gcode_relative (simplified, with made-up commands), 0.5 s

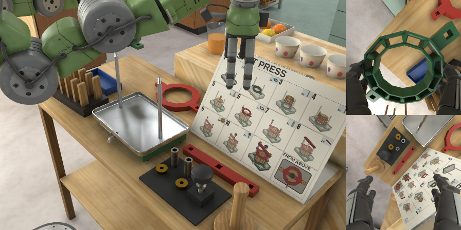R 571 -329 338, 0 0 -100, 64 77 0, 126, tips 18 -74 147, 18 74 147, -18 74 147, -18 -74 147. L 612 359 162, 0 0 -100, -59 -81 0, 126, tips 19 81 141, 18 -80 141, -18 -80 141, -18 80 141. Base. Camera 31 -854 728, 46 67 -58, 83 -56 1

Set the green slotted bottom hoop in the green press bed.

T1 G91 G1 X-0.1 Y-0.4 Z4.9
T2 G91 G1 X-0.5 Y-0.5 Z6.0
T2 M100 (thumb) -1.2 -0.9 0.1
T2 M100 (index) 1.0 -0.4 0.4
T2 M100 (ring) 1.0 -0.1 -0.8
